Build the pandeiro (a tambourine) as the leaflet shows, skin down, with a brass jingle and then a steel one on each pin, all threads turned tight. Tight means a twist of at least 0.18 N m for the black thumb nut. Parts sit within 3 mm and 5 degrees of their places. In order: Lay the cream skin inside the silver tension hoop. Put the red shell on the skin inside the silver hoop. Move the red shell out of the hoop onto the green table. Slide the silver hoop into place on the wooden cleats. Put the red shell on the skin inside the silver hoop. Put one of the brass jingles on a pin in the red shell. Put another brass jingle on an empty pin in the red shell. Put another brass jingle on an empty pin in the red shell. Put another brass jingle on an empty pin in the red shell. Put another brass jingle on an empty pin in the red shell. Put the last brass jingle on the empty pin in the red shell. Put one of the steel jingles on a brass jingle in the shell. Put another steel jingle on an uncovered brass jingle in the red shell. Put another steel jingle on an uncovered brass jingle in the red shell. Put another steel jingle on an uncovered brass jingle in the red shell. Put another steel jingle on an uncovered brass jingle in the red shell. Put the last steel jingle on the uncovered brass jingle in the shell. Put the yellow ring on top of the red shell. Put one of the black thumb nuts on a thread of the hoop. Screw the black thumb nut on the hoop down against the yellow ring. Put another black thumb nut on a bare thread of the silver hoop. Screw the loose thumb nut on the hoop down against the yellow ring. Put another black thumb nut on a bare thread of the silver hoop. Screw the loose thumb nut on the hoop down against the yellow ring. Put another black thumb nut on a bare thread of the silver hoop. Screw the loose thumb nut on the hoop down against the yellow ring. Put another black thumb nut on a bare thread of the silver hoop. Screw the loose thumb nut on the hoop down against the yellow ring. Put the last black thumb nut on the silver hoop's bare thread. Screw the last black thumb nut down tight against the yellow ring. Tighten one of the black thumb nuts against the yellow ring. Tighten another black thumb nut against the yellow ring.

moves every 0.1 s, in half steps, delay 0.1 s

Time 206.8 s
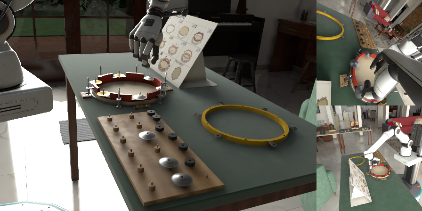C522 R499581543500600501469500405028t523532655i523601656m509562605r486557593l470556585e438473509

R503498375498490499500
R502498373497488501500
R501498375496488501500
R501498375496488501500
R501500377496486499500
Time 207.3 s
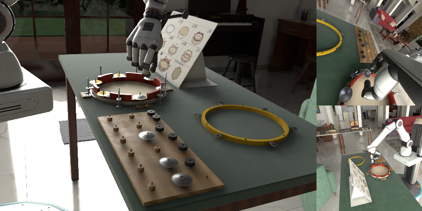C522 R499580510499600501480501402028t523532655i523601656m509562605r486557593l470556585e431458492

R501500375496486499500
R503498377496488499500
R503498377497488501500
R501500375497488501500
R501500375496488499500
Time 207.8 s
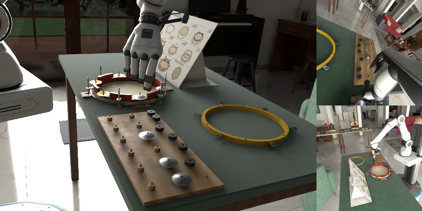C522 R500581476499600501493501400028t523532655i523601656m509562605r486557593l470556585e424450477

R503500377496490499500
R502502379496490499500
R502520394496492499500
R502538413496494499500
R501554442
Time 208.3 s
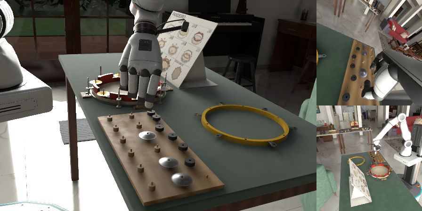C522 R500585446499600501502501400028t523532655i523601656m509562605r486557593l470556585e422448467

R499558468
R500550487
R499538496
R499520497
R500506500
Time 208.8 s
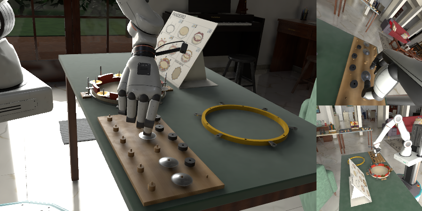C522 R500597442499600500502500400028t523532655i523601656m509562605r486557593l470556585e430452467

hold
hold
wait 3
R497500501
hold
hold
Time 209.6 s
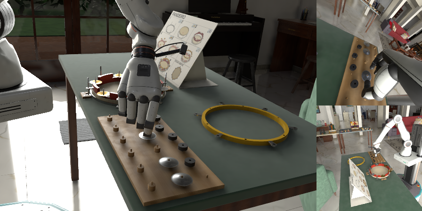C522 R500597442499600500502500400028t523532655i523601656m509562605r486557593l470556585e430452467

hold
R500504500
R500512500
R498518499501498498500
R498518499
R498512499
